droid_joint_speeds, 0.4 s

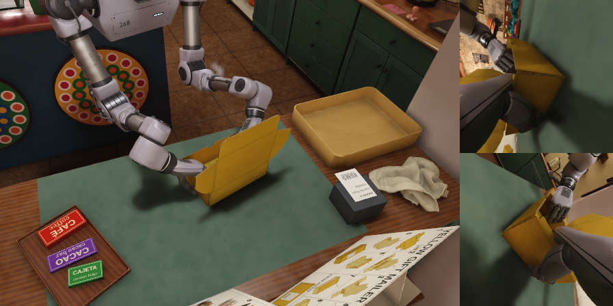R joints 14 -7 100 32 -89 -88, 534 -117 19, 41 4 -91, 4 100 6, 29, tips 15 39 123, 24 83 125, 5 84 125, -14 80 121, -35 79 110. L joints 9 -10 104 28 -79 -103, 543 115 19, 64 0 -77, 1 100 1, 5, tips 18 -37 123, 21 -57 123, 5 -58 125, -12 -58 122, -30 -58 109. Torso joints 491. Base. Camera 1093 -498 888, -51 47 -72, 63 77 5

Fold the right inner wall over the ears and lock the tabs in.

[0.01, -0.05, -0.01, -0.05, 0.00, -0.01, 0.61, -0.001, -0.038, 0.016, 0.004, 0.026, 0.000, 0.000, 0.015, 0.004, 0.000, 0.011, 0.002, 0.002, -0.011, 0.001, 0.00, 0.00, 0.00, 0.00, 0.00, 0.00, 1.00, 0.000, 0.000, 0.000, 0.000, 0.000, 0.000, 0.000, 0.000, 0.000, 0.000, 0.000, 0.000, 0.000, 0.000, 0.000, 0.000, 0.000, 0.000, 0.000]
